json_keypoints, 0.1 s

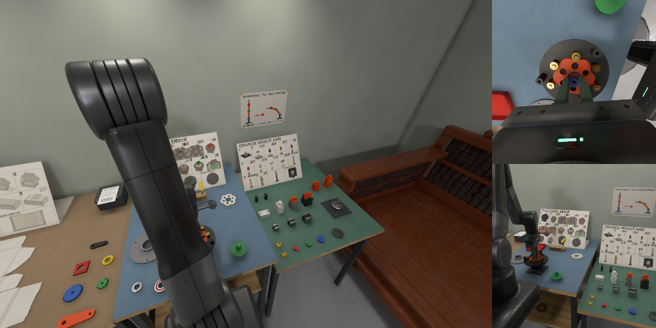R 376 13 94, 0 -1 -100, -99 -15 0, 18. Base. Camera -87 -29 740, 77 -27 -58, -33 -94 0
{"arm": {"points": [375.8, 13.7, 214.3, 394.7, 15.4, 94.3, 357.2, 9.7, 94.3]}, "base": [0.0, 0.0, 0.000]}

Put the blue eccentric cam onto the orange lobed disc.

{"arm": {"points": [375.8, 13.7, 213.0, 402.9, 16.7, 93.1, 349.5, 8.6, 93.0]}, "base": [0.1, -0.1, 0.000]}
